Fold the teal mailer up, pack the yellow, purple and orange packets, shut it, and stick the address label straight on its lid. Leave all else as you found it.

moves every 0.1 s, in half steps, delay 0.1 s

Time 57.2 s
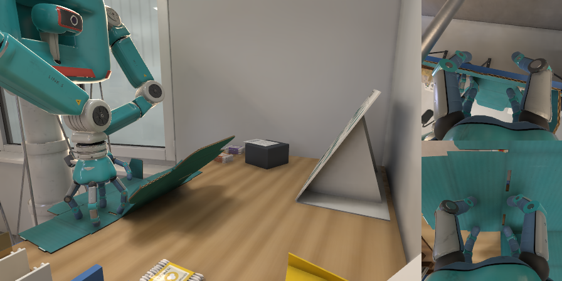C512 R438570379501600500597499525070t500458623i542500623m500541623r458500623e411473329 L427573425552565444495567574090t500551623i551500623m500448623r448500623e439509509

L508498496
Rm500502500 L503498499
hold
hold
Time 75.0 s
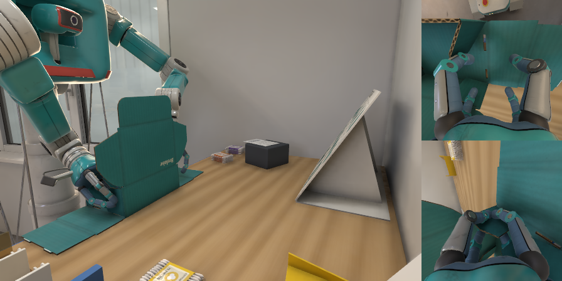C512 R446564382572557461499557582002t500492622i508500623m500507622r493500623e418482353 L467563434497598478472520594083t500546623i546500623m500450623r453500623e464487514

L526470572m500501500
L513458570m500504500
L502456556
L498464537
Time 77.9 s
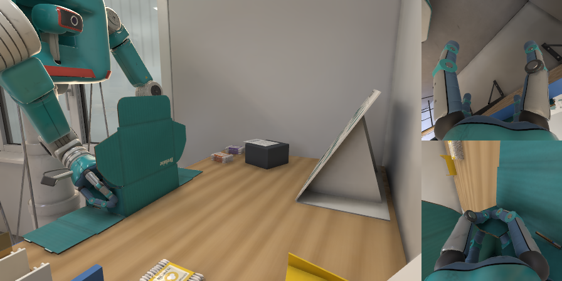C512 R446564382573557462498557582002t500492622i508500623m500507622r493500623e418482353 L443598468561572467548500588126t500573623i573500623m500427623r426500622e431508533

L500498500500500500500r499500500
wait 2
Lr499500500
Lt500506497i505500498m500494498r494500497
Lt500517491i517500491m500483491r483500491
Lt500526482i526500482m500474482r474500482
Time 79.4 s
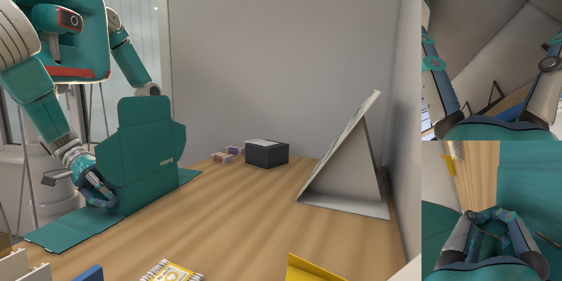C512 R446564382573557462498557582002t500492622i508500623m500507622r493500623e418482353 L443599468561572467548500588126t500604600i602500602m500398602r398500603e431509533

L525496487
L529490482
L523474480
L515458482
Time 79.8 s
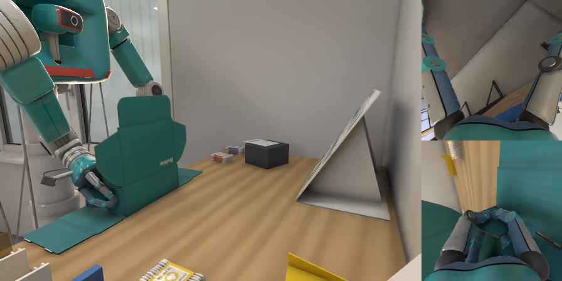C512 R446564382573557462498557582002t500492622i508500623m500507622r493500623e418482353 L448598465561572467548500588126t500604600i603500602m500398602r398500603e433508531

L509448480497500501500
L503444478494502504500t500501500i502500498m500498498r497500497e528480510
L497446476493506508500t500498503i497500504m500503504r502500503
L496448475494508511500t500493508i488500511m500511510r510500509
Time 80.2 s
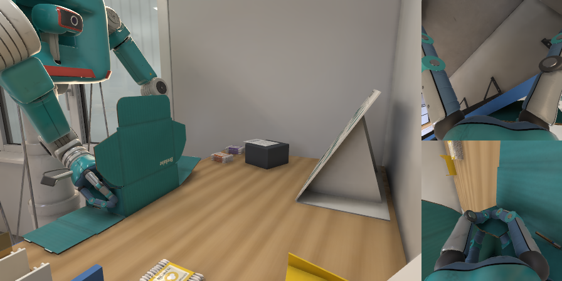C512 R446564382573557462498557582002t500492622i508500623m500507622r493500623e418482353 L449587461559573464549504587126t500604601i603500601m500397602r399500604e438505533

L493450477494510511500t500485514i475500520m500525519r524500518
L490452480494512511500t500482515i469500520m500531520r529500518
L494454487496514511500t500479513i463500516m500536516r534500513
L496458494501516511500t500475510i456500507m500544507r541500504
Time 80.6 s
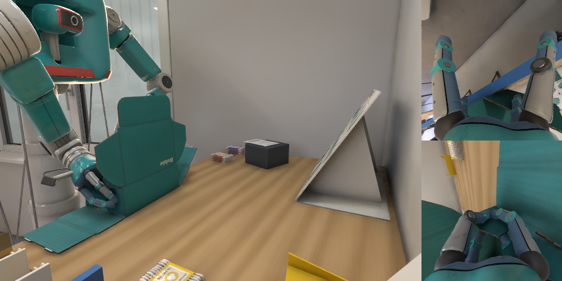C512 R446564382573557462498557582002t500492622i508500623m500507622r493500623e418482353 L447577456549576457554512583126t500587616i577500622m500423621r427500624e444499536

L501462498506520508500t500506494i519500488m500482488r475500482
L504466501509522505500t500502499i521500493m500480493r467500485
L508466503511522506500t500512494i530500489m500470489r454500477e548454495
L508468503511522506500t500496503i504500499m500495499r479500488e547452491
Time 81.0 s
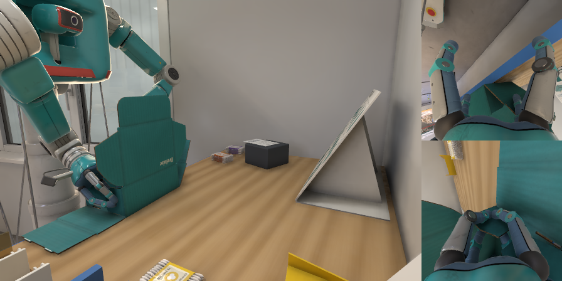C512 R446564382573557462498557582002t500492622i508500623m500507622r493500623e418482353 L447569456538580454565512575126t500581618i577500620m500424620r421500618e452492538

L508468503511524506500t500500499i503500499m500497499r486500490
L508470501511526506500t500495503i496500502m500504502r495500497
L510470501513530504500m500504502r500500501
L515470499513532504500t500493504i493500504m500505503r498500499
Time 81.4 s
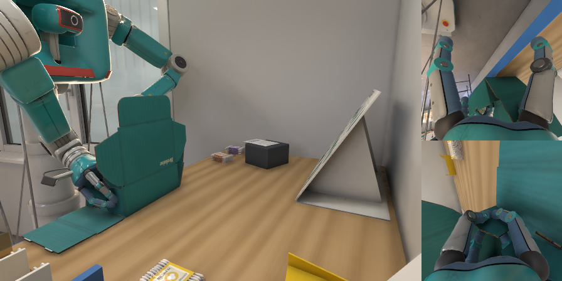C512 R446564382573557462498557582002t500492622i508500623m500507622r493500623e418482353 L449563457526585455578509562126t500580619i580500619m500420619r409500611e462481536

L518472497513534504500t500496503m500504503r510500507
L520472498514534503500t500493503i495500503m500504503
L520474498514536503500t500496501i493500501m500506502r509500506
L520476496513534504500t500495500i493500500m500508501r512500507
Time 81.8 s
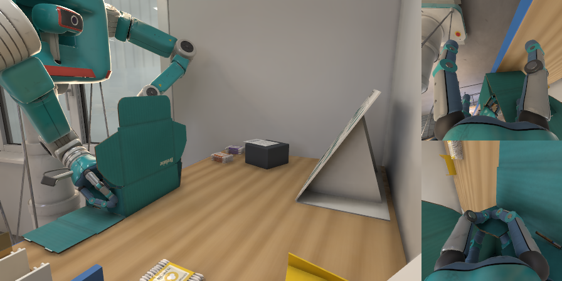C512 R446564382573557462498557582002t500492622i508500623m500507622r493500623e418482353 L452558456513590458591506542126t500573623i574500623m500425622r417500617e471467531

L521476494513532506500t500494500i495500500r513500506
L520478492511528506500i495500500m500508500r512500504
L520480485509526505500t500496500i495500500m500505500r511500502
L518482483508524507500t500493500i491500500m500508500r512500500
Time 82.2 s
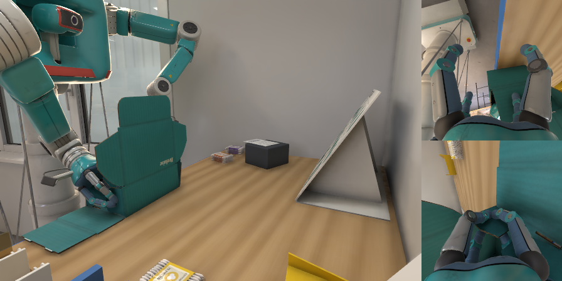C512 R446564382573557462498557582002t500492622i508500623m500507622r493500623e418482353 L456553455501593464597508521117t500566623i566500623m500435623r431500623e478452521

L520484479508522507500t500492500i496500500m500504500r511500500
L523484476508520507500t500492500i493500500m500507500r510500499
L526484473508514507500t500493500m500504500r504500500
L527484471506504506500t500494500i492500500m500508500r504500500
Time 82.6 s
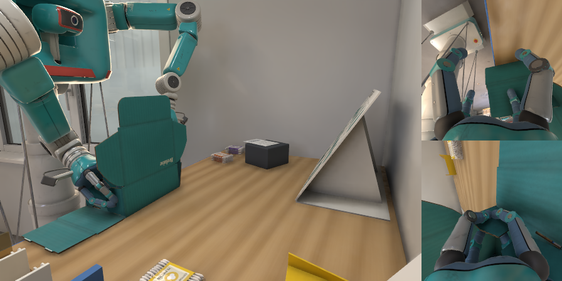C512 R446564382573557462498557582002t500492622i508500623m500507622r493500623e418482353 L460550451490595470599512506101t500557623i558500623m500442623r447500623e481439504

L525486468504498508500t500494500i495500500m500510500r504500500
L528486467t500493500i495500500m500508500r504500500
L525488470501498503500t500494500i495500500r504500500
L515492480503498503500t500501500i495500500m500504500e482484452
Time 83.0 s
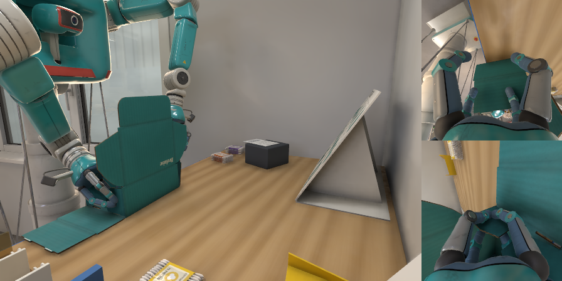C512 R446564382573557462498557582002t500492622i508500623m500507622r493500623e418482353 L466548444486595472598516507084t500549623i551500623m500451623r453500624e478429485

Lt500501500i495500500e490494473
L503498499t500499500m500502500
L501498498t500497500
Lt500494500i489500499m500511499r510500499
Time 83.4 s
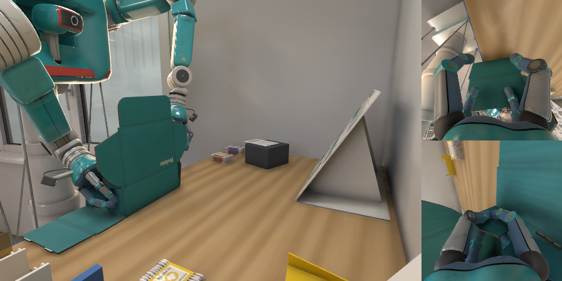C512 R446564382573557462498557582002t500492622i508500623m500507622r493500623e418482353 L467547442485595473598517508080t500548623i546500623m500454623r455500624e476427479

Lt500485498i477500496m500523496r522500496
Lt500500499i502500500m500498500r497500500
Lt500504500r489500500
Lr482500501
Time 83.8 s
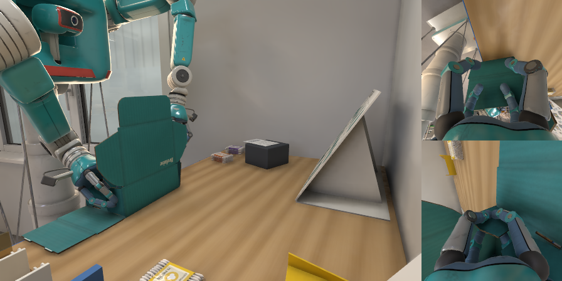C512 R446564382573557462498557582002t500492622i508500623m500507622r493500623e418482353 L467547442485595473598517508063t500540622i536500622m500464623r465500623e476427478

L498498499r487500499
Lt500501500r490500499
Lt500501500
Lr495500500
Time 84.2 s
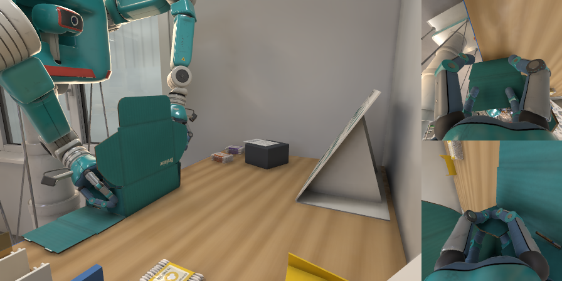C512 R446564382573557462498557582002t500492622i508500623m500507622r493500623e418482353 L467547442485595473598517508077t500545623i546500623m500455623r451500623e476427478

Lt500499500i499500500m500501500
L499496496502498501500t500497500i496500500m500503500r503500501
L498494487503492497500t500493499i490500499m500510499r511500500
L496492473508484494500t500489499i484500498m500516498r518500499
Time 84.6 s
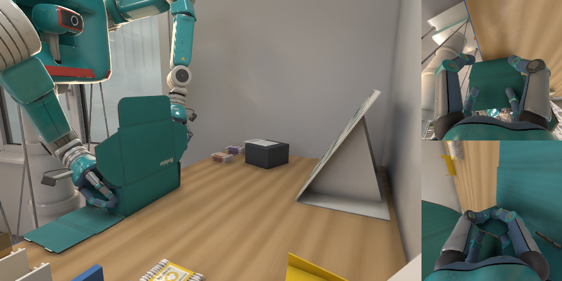C512 R446564382573557462498557582002t500492622i508500623m500507622r493500623e418482353 L467547442486595473598517509074t500544623i544500623m500456623r453500623e475426478

L494492462511474493500t500485497i479500495m500521495r522500496
L494492466510478495500t500504501i506500501m500494501r496500501
L497496484505490497500m500488502r487500502
Lr482500502
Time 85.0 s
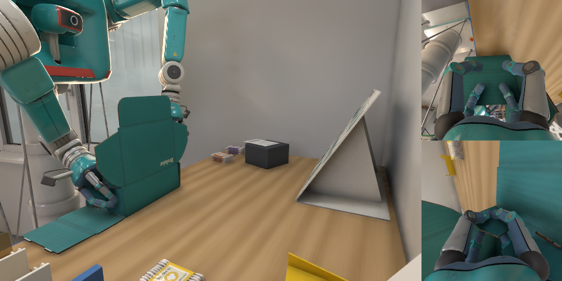C512 R446564382573557462498557582002t500492622i508500623m500507622r493500623e418482353 L466546436493597478596512524056t500536622i533500622m500467622r468500622e471424469

Lm500493500r487500500e507506511
Lm500495500r489500500
Lm500496500e513508523
Lm500498500r492500500e521514539
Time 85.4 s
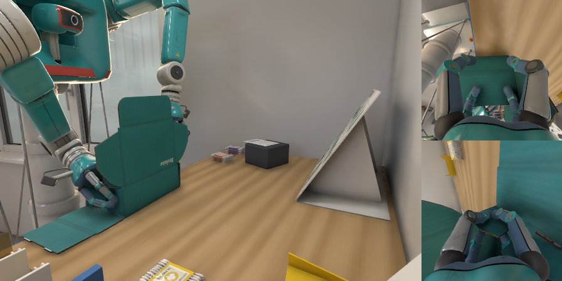C512 R446564382573557461499557582002t500492622i508500623m500507622r493500623e418482353 L467546436494597478596512525072t500542623i542500623m500458623r457500623e471424469

Lm500499500e527528551
L497500497m500501500r494500500e530534567
Lr495500500e530544575
Lr496500500e524546573
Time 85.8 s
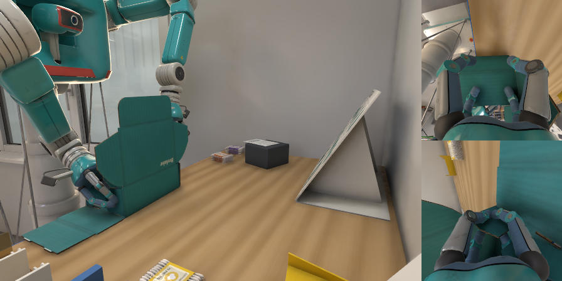C512 R446564382573557461499557582002t500492622i508500623m500507622r493500623e418482353 L466546436493597478596512525073t500543623i543500623m500457623r455500623e477429480

Lr497500501e516552571
L498500499e513558570
Lr498500501e507560568
L498502493501500498500i499500500r501500500e500560544
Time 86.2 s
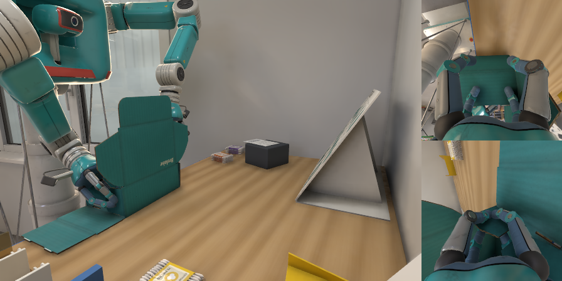C512 R446564382572557461499557582002t500492622i508500623m500507622r493500623e418482353 L466545436493597478596512525072t500543623i543500623m500457623r455500623e481440495

L493504477507496492500r501500500e495538490
L488510460513494485500r501500500
L488516454516496484500
L490526461514496484500t500499500m500499501r502500500
